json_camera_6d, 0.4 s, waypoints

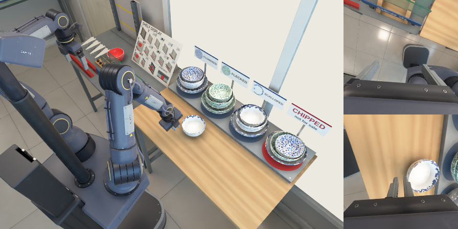R 22 65 1219, 27 45 85, 70 -70 14, 13. L -454 -248 1135, 5 63 77, 83 40 -38, 110. Base. Camera 1084, -5 -63 -78
{"right": {"position": [0.022, 0.065, 1.219], "rotation": [-0.656, -0.562, 0.504, 0.705, -0.695, 0.142], "gripper": 0.013}, "left": {"position": [-0.454, -0.248, 1.135], "rotation": [0.555, -0.663, 0.502, 0.830, 0.404, -0.385], "gripper": 0.110}, "base": [0.000, 0.000, 0.000]}

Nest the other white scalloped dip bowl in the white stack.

{"right": {"position": [0.045, 0.066, 1.220], "rotation": [-0.656, -0.562, 0.504, 0.705, -0.695, 0.141], "gripper": 0.013}, "left": {"position": [-0.454, -0.248, 1.135], "rotation": [0.555, -0.664, 0.501, 0.830, 0.404, -0.384], "gripper": 0.110}, "base": [0.000, 0.000, 0.000]}
